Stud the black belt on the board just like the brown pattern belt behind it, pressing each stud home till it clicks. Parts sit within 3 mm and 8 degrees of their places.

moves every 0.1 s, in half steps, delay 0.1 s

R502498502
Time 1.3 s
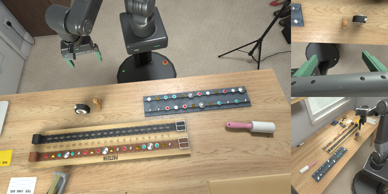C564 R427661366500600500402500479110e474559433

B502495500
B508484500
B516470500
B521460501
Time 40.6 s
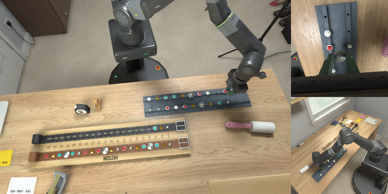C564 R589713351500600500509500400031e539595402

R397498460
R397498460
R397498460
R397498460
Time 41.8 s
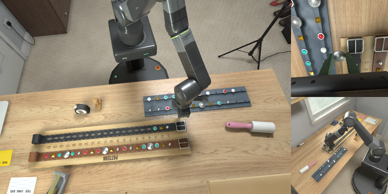C564 R524714323500600500509500400031e507585383

R397498460
R399500459
R399508459
R404518463
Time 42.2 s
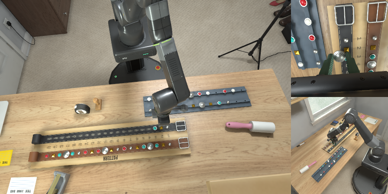C564 R503714314500600500509500400031e496587376

R426528473
R454534482
R480524491
hold
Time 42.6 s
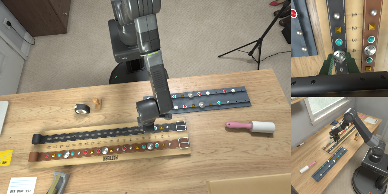C564 R491721309500600500509500400031e491591370

hold
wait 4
R500500502
hold
hold
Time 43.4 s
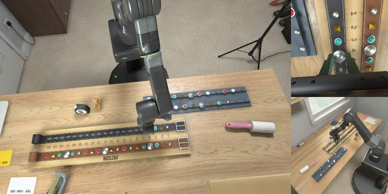C564 R492721309500600500509500400031e491591369

hold
R500510502
R500522502
R500520502
R498512502
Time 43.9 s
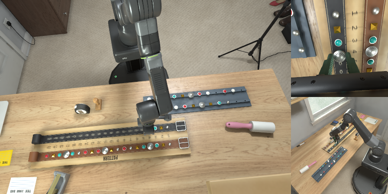C564 R492724310500600500509500400031e492593368

R498508502
R500508502
R500508502
R500506502
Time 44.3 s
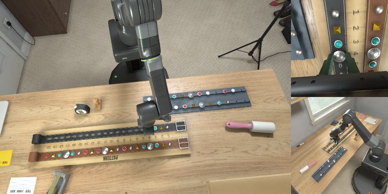C564 R492726310500600500509500400031e492594367

R498504502
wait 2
R500502502500500500515
R500498502500500500511
hold
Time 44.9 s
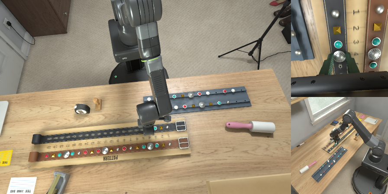C564 R492726310500600500509500400031e492594367

hold
hold
hold
hold
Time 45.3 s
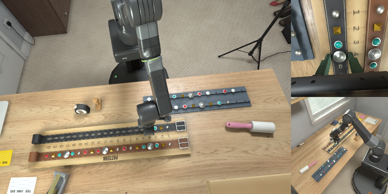C564 R492726310500600500509500400042e492594367

R498496502
R498484502
R502468502500500500492
R520452509
R541446515
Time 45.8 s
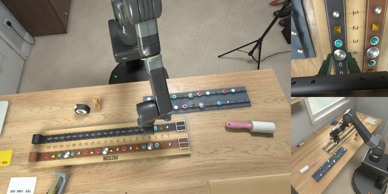C564 R492722310500600500509500400034e492591370

R568456526
R587472533
R598488537
R601496539
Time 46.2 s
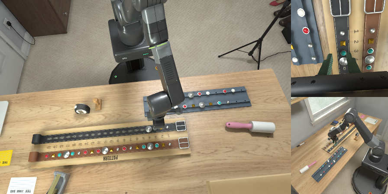C564 R508714316500600500509500400034e500586378

R601498539
R601498539
R600498537
R600500537
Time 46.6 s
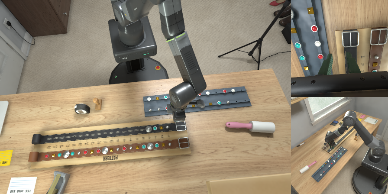C564 R530714324499600500509500400034e512587384

R598498537
R599498539
R599498539
R600500537
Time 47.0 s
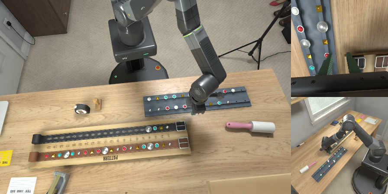C564 R551714332499600500509500400034e523589390

R598500537
R598502537
R596512537
R590524535
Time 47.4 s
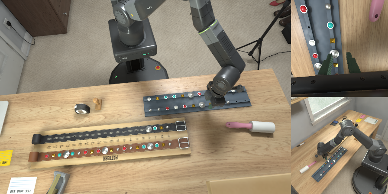C564 R573714339499600500509500400034e534594395

R564538525
R535542514
R513526506
hold
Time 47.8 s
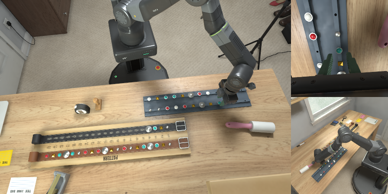C564 R585722344499600500509500400034e541601396

R498498502
hold
hold
hold
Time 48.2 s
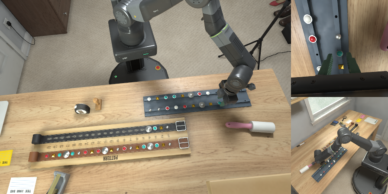C564 R585723344500600500509500400034e541601396

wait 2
R496496501
hold
R498498500
hold
R498506500
R498518502
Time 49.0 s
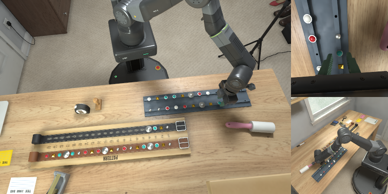C564 R585723344500600500509500400034e541601396

R498524502
R498518502
R498508500
hold
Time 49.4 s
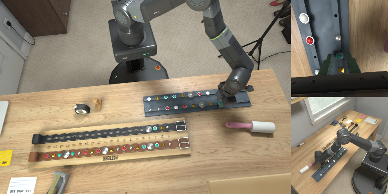C564 R585727344500600500509500400034e542604395

R498500500
R498500502500500498467
hold
R496496501500500500500
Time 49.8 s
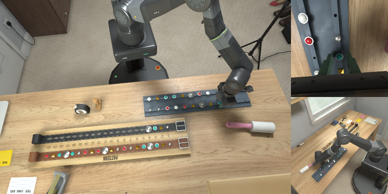C564 R585728344500600500509500400034e542604395

R498496500
hold
hold
hold
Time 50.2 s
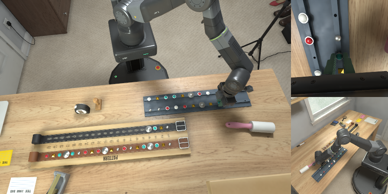C564 R585727344500600500509500400018e542604395

hold
R498484502
R494466501
R479446496
R457438487
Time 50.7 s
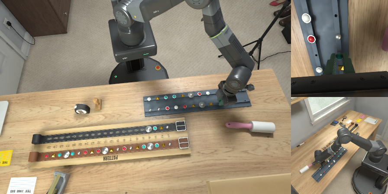C564 R584721344500600500509500400018e539600396

R429448476
R405468469
R392484465
R390492465
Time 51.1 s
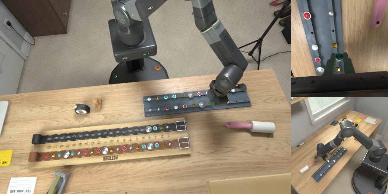C564 R565714337500600500509500400018e528591393

R390496465
R390498465
R390498465
R390498463
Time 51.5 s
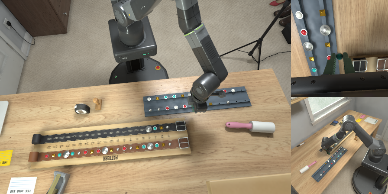C564 R542714329500600500509500400018e516587387

R390498463
R392500465
R390500465
R390498465
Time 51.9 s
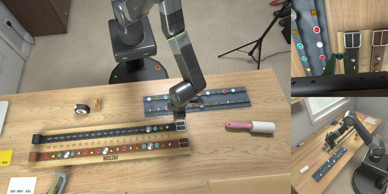C564 R519714321500600500509500400018e504585381

R390498465
R392500465
R392508465
R397516468
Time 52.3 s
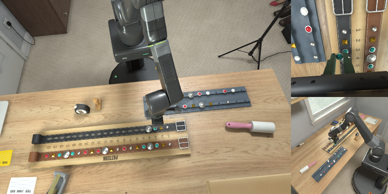C564 R496714313500600500509500400018e492586375

R422528475
R450534485
R477524494
hold
